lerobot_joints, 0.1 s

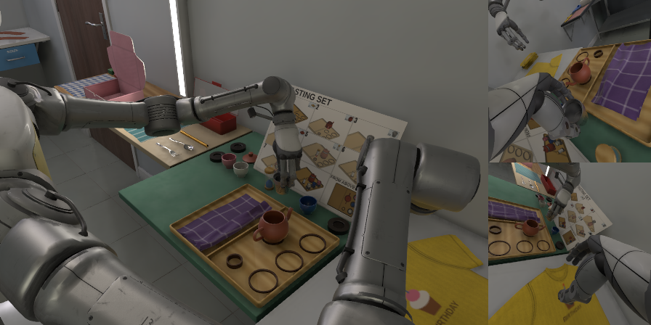R joints 47 77 -32 107 100 -66 -17, 625 -358 212, 0 1 -100, 59 81 1, 65, tips 12 11 134, 26 91 135, 7 92 135, -11 43 71. L joints 64 23 -36 67 90 -93 -64, 698 42 93, 0 -1 -100, 36 93 -1, 51, tips 13 -16 134, 26 -84 135, 7 -84 135, -11 -46 61. Torso joints 662. Base. Camera 144 -686 698, 43 74 -52, 86 -52 -2
{"right_j1.pos": 46.7, "right_j2.pos": 77.3, "right_j3.pos": -31.9, "right_j4.pos": 107.4, "right_j5.pos": 100.3, "right_j6.pos": -66.4, "right_j7.pos": -16.9, "right_grip.pos": 62, "right_thumb_x.pos": 12.1, "right_thumb_y.pos": 10.9, "right_thumb_z.pos": 134.0, "right_index_x.pos": 25.6, "right_index_y.pos": 91.4, "right_index_z.pos": 135.4, "right_middle_x.pos": 6.6, "right_middle_y.pos": 91.8, "right_middle_z.pos": 135.0, "right_ring_x.pos": -10.7, "right_ring_y.pos": 43.3, "right_ring_z.pos": 71.4, "left_j1.pos": 63.9, "left_j2.pos": 22.7, "left_j3.pos": -35.5, "left_j4.pos": 67.4, "left_j5.pos": 89.5, "left_j6.pos": -92.8, "left_j7.pos": -63.7, "left_grip.pos": 49, "left_thumb_x.pos": 12.9, "left_thumb_y.pos": -16.1, "left_thumb_z.pos": 134.1, "left_index_x.pos": 25.9, "left_index_y.pos": -83.5, "left_index_z.pos": 135.3, "left_middle_x.pos": 6.8, "left_middle_y.pos": -83.6, "left_middle_z.pos": 135.2, "left_ring_x.pos": -10.7, "left_ring_y.pos": -46.3, "left_ring_z.pos": 60.6, "t1.pos": 661.8, "forward.pos": 0.0, "left.pos": 0.0, "turn_left.pos": 0.0}

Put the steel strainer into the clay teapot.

{"right_j1.pos": 46.7, "right_j2.pos": 77.2, "right_j3.pos": -32.0, "right_j4.pos": 107.3, "right_j5.pos": 100.3, "right_j6.pos": -66.4, "right_j7.pos": -16.9, "right_grip.pos": 62, "right_thumb_x.pos": 12.2, "right_thumb_y.pos": 10.9, "right_thumb_z.pos": 134.0, "right_index_x.pos": 25.5, "right_index_y.pos": 91.8, "right_index_z.pos": 135.4, "right_middle_x.pos": 6.6, "right_middle_y.pos": 91.8, "right_middle_z.pos": 135.0, "right_ring_x.pos": -10.7, "right_ring_y.pos": 43.2, "right_ring_z.pos": 71.4, "left_j1.pos": 61.2, "left_j2.pos": 24.2, "left_j3.pos": -34.7, "left_j4.pos": 80.6, "left_j5.pos": 87.2, "left_j6.pos": -89.8, "left_j7.pos": -48.1, "left_grip.pos": 35, "left_thumb_x.pos": 13.9, "left_thumb_y.pos": -29.2, "left_thumb_z.pos": 132.2, "left_index_x.pos": 24.6, "left_index_y.pos": -77.8, "left_index_z.pos": 134.7, "left_middle_x.pos": 7.1, "left_middle_y.pos": -77.6, "left_middle_z.pos": 133.7, "left_ring_x.pos": -10.7, "left_ring_y.pos": -46.1, "left_ring_z.pos": 60.7, "t1.pos": 661.8, "forward.pos": 0.0, "left.pos": 0.0, "turn_left.pos": 0.0}
